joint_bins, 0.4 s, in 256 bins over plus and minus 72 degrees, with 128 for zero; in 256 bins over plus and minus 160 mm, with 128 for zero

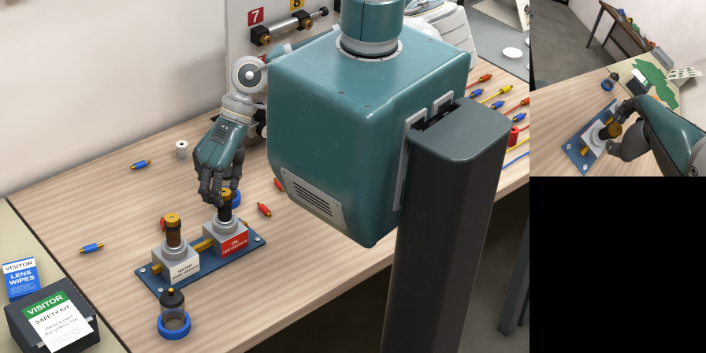R joints 61 51 -92 104 -81 48 119, 406 -77 140, -1 0 -100, -18 98 0, 39, tips 15 20 124, 24 74 125, 6 74 125, -10 40 66, -21 39 60. Torso joints 858. Base. Camera -480 708 1136, 55 -55 -63, -71 -71 1

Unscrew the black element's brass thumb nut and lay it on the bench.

128 128 128 128 127 127 129 95 128 130 128 128 126 128 128 126 128 128 128 128 128 128 128 128 128 128 128
